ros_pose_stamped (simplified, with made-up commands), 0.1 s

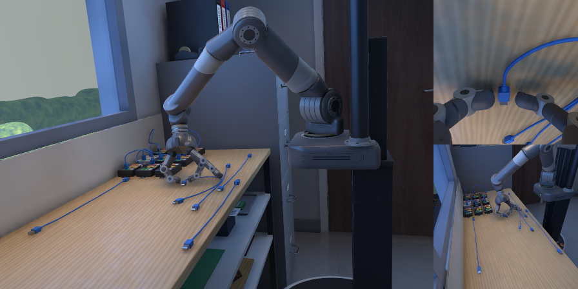R 524 208 11, -14 32 -94, -97 -23 6, 26, tips 0 -26 158, 30 124 157, 0 23 160, -30 124 157. Base. Camera -11 1330 378, 33 -92 -19, -94 -32 -9
pose: {position: {x: 0.5243, y: 0.2075, z: 0.0114}, orientation: {x: -0.767, y: 0.617, z: 0.154, w: 0.082}}
gripper: {position: 0.0256}
thumb: {thumb_x: 0.0000, thumb_y: -0.0264, thumb_z: 0.1580}
index: {index_x: 0.0303, index_y: 0.1245, index_z: 0.1571}
middle: {middle_x: 0.0000, middle_y: 0.0226, middle_z: 0.1600}
ring: {ring_x: -0.0303, ring_y: 0.1244, ring_z: 0.1568}
base: {forward: 0.0000, left: 0.0000, turn_left: 0.000}

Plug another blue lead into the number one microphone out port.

pose: {position: {x: 0.5243, y: 0.2077, z: 0.0042}, orientation: {x: -0.772, y: 0.611, z: 0.155, w: 0.081}}
gripper: {position: 0.0186}
thumb: {thumb_x: 0.0000, thumb_y: -0.0234, thumb_z: 0.1580}
index: {index_x: 0.0303, index_y: 0.1241, index_z: 0.1576}
middle: {middle_x: 0.0000, middle_y: 0.0176, middle_z: 0.1600}
ring: {ring_x: -0.0303, ring_y: 0.1242, ring_z: 0.1570}
base: {forward: 0.0001, left: 0.0000, turn_left: 0.000}
